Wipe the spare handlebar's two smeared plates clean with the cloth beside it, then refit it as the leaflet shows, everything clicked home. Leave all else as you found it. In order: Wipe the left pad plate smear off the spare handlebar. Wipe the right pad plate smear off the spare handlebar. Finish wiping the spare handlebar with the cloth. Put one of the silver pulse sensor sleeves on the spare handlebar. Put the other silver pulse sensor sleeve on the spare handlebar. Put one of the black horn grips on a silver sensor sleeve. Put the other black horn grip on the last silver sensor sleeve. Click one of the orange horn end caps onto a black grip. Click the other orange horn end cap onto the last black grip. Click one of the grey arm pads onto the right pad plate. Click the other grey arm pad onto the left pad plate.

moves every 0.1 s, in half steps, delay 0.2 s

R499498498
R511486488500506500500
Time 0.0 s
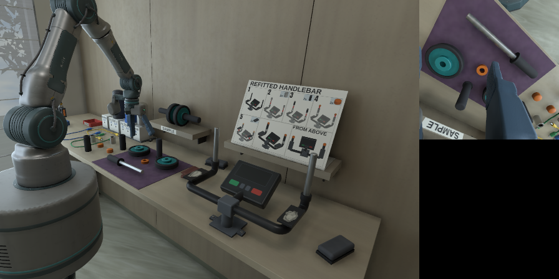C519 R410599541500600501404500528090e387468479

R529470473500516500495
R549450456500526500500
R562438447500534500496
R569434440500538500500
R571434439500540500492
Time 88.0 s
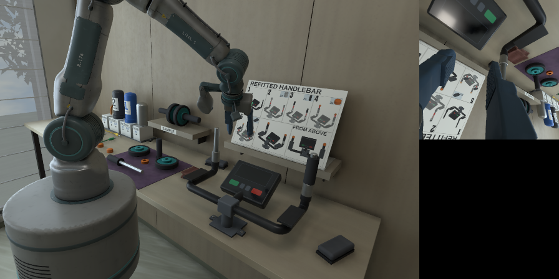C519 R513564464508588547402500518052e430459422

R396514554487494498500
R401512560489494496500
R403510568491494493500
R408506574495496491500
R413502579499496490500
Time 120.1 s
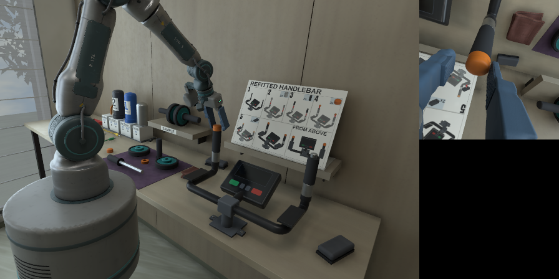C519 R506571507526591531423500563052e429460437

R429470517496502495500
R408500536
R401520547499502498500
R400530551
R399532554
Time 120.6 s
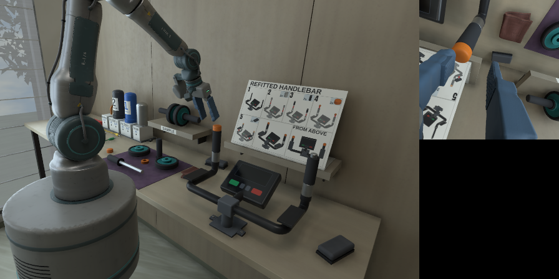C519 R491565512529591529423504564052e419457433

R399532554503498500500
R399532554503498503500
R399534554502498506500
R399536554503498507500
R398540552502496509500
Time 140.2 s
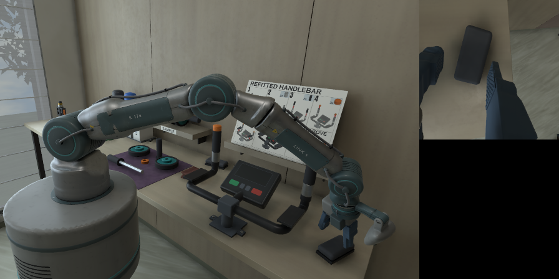C519 R607627402533593519550500414067e502525403

R518554513
R511542509
R508530507498500499497
R501514505
R496504507
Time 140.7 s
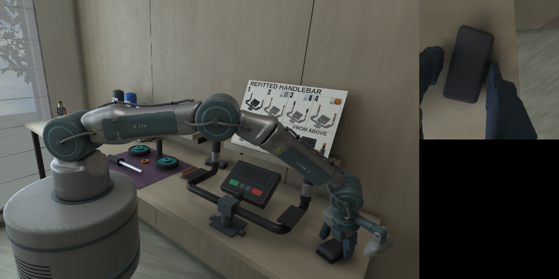C519 R611640405532593519550500414067e506539405

R494496503501500498500
R495496501
hold
R498496499500500500488
hold
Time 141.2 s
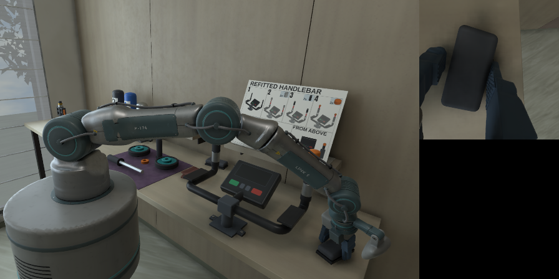C519 R611641406532593519550500414064e506539405

hold
hold
hold
hold
R489466491
R478434485
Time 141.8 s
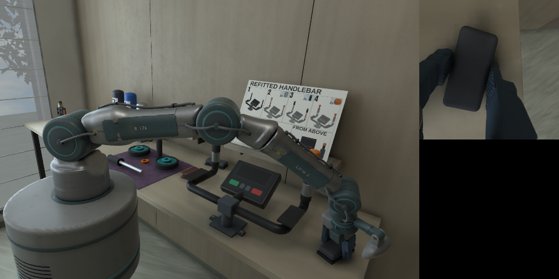C519 R611641406532593519550500414055e506539405

R464400482500496500500
R452394486500494500500
R446390494500490500500
R440396503501488503500
R434406515502476501500
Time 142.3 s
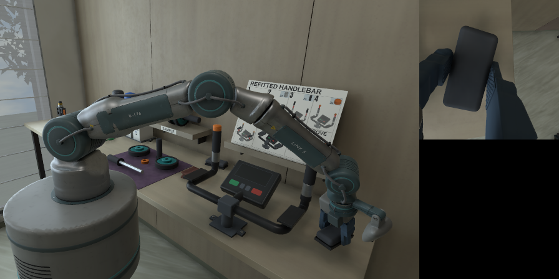C519 R603620403533592520554499416055e499516404

R427420526503466499500
R414448536503462500500
R406472541500466503500
R413490536500476503500
R434492526500484503500
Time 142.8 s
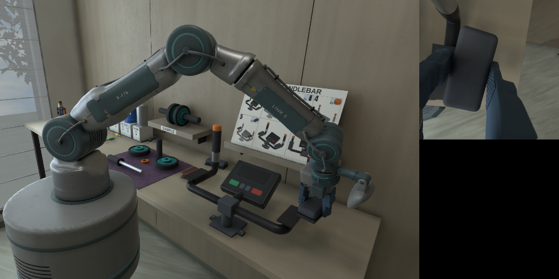C519 R583604410527592527573499432055e486495405

R464496513
R485496504
hold
hold
R497514500506500501500
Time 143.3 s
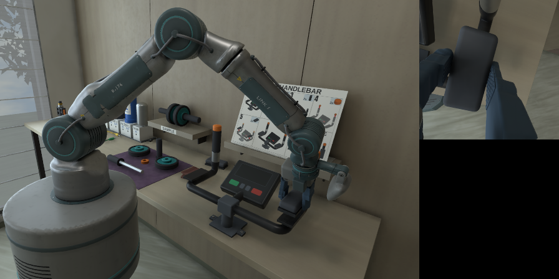C519 R575603413524593529578500437055e483490407

R497530500511500501500
R497540497513500503500
R499532496511500504500
R497522497
R496512498
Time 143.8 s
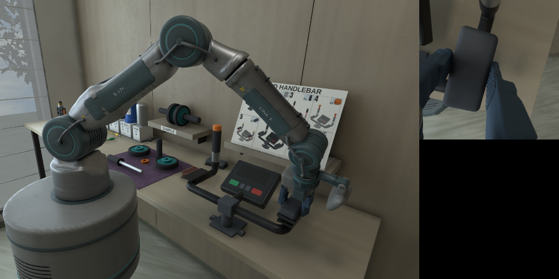C519 R575610413522591536578506437055e486495404

R495504504
R497500508
R497500508495500497500
R498500504492500494490
R497502503491500492500
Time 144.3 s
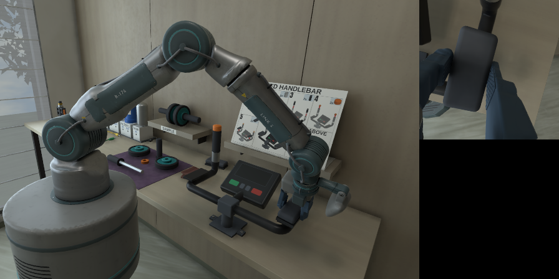C519 R575612414522591535577506437055e487496404

R496508501493500495500
R497520500495500497500
R497532500497500497500
R497544500498500494500
R497546500496500495500
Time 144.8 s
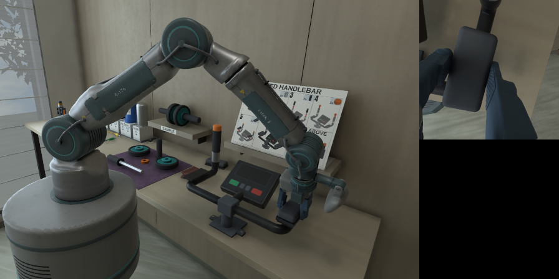C519 R575613414525592530577500437056e487495406

R497548500
R497546500
R497532500499500498500
R497516500500500500500
R497506500
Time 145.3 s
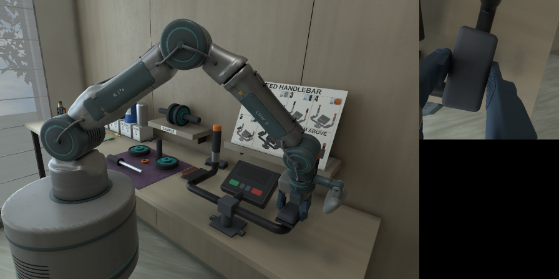C519 R575613414525592530577499437056e487496406

R497498500
R497496500
R497496500501500502500
hold
hold
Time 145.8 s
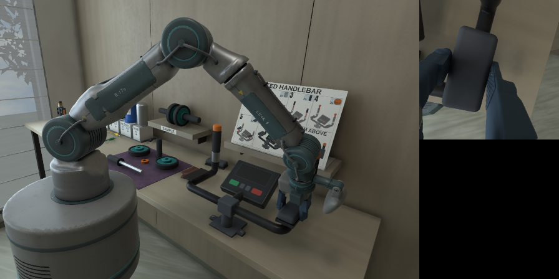C519 R575613414525592530577499437057e486495406

R497496500500500500500
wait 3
R497496500500500500510
R497496500500500500508
hold
hold
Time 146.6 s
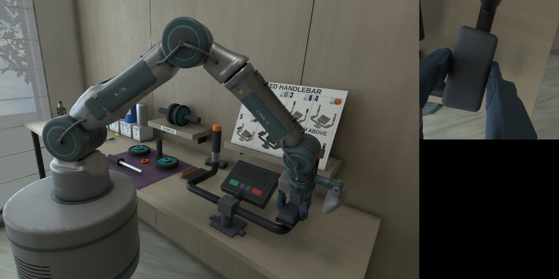C519 R575613414525592529577499437065e486495406

R497498500500500500509
R500498497
R504496492501500502500
R501474489
R495444488
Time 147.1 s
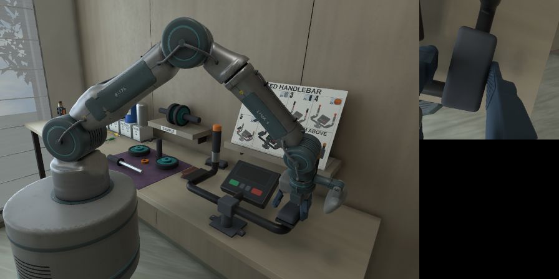C519 R575613413524592530577500437074e487495406

R485414494499490498500
R474406500500480500500
R467412516498462501500
R463424531497446502500
R459430544497434502500
